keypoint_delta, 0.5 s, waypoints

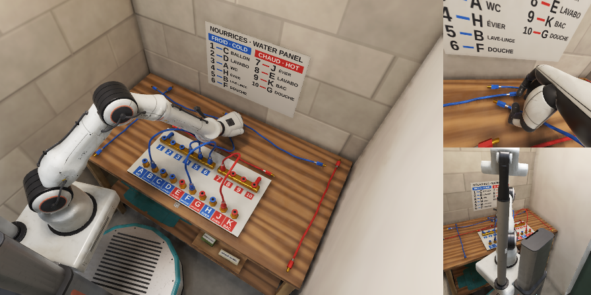R 25 1074 919, -9 90 43, 87 -14 47, 10, tips 24 44 155, 25 89 157, 9 62 105, -14 57 94, -30 56 84. Base. Camera 1124, 0 80 59, 100 0 0

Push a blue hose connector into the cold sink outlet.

R484546529491496504500496507t499500500i500500500m500500500r500500499l500500500 B500500500
